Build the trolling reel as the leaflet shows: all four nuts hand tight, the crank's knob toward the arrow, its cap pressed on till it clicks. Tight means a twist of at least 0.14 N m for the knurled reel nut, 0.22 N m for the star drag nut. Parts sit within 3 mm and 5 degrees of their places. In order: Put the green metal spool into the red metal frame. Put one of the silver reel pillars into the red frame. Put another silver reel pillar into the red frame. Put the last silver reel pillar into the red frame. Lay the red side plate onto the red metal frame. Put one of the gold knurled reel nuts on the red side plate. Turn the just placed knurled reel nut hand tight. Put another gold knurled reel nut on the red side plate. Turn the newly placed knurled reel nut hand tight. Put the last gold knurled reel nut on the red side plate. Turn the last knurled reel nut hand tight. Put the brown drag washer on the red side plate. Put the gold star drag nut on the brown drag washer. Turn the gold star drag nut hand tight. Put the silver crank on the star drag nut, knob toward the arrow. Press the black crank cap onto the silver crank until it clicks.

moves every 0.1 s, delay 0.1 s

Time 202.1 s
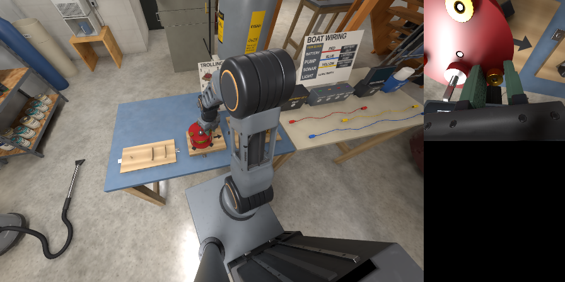C558 R494648358500600500579500562027e514538303 E478558

R500500500500477500500
R500500500500456500500
R500500500500446500500
R500500500500444500500
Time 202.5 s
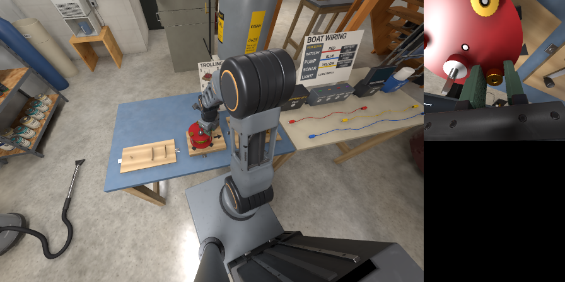C558 R494648358500600500544500590027e514538303 E478558

R500500500500444500500
R500500500500445500500
R500500500500445500500
R500500500500444500500
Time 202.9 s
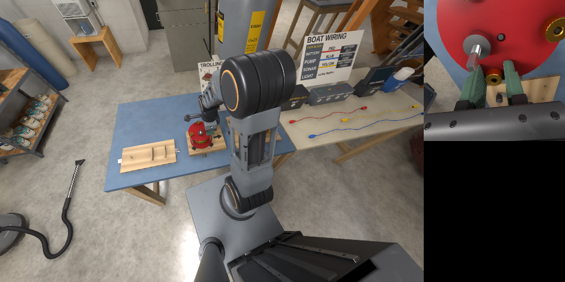C558 R494648358499600500462500592027e514538303 E478558

R500500500500444500500
R500500500500444499500
R500500500500445499500
R500500500500445500500
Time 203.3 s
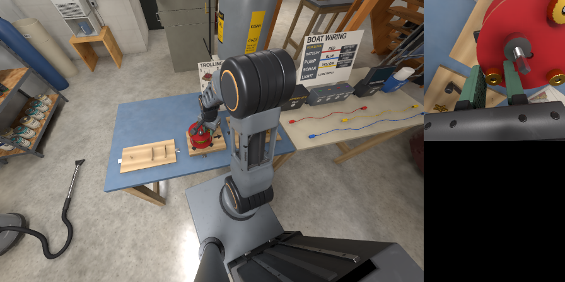C558 R494648358500600500405500532027e514538303 E478558

R501500500500444500500
R501500500500444500500
R500500500500444500500
R500500500500445500500
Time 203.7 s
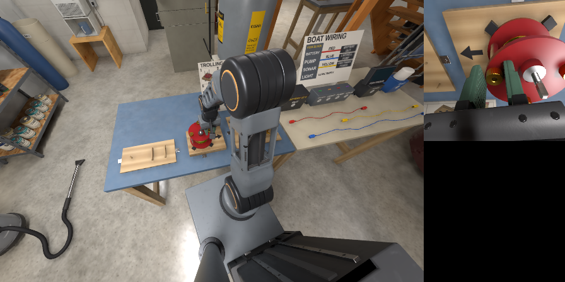C558 R494648358499600500413500451027e514538303 E478558

R500500500500445500500
R500500500500445500500
R500500500500444500500
R500500500501444499500
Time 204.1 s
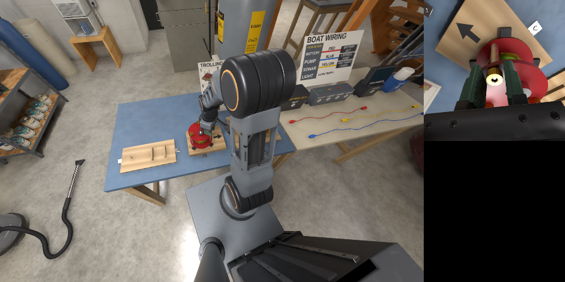C558 R494648358499600500479499402027e514538303 E478558

R500499500501444500500
R500499500500444500500
R500500500500445500500
R500501500500445500500
